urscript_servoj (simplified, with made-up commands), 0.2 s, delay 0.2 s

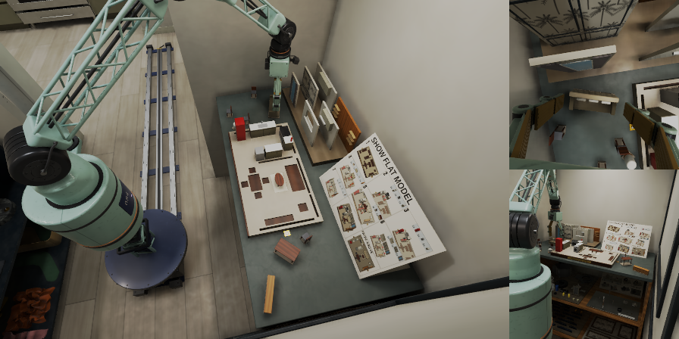R joints -19 53 79 0 49 40, 905 307 82, 0 -1 -100, -35 -94 1, 146. Torso joints 176. Base. Camera 540 -605 949, 14 52 -84, 96 -28 -1
servoj([-0.3389, 0.9253, 1.3706, -0.0066, 0.8479, 0.6985])
rq_move(44)
set_torso([0.176])
set_base([0.000, 0.000, 0.0000])

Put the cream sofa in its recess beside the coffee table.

servoj([-0.3376, 0.9255, 1.3780, -0.0011, 0.8349, 0.6949])
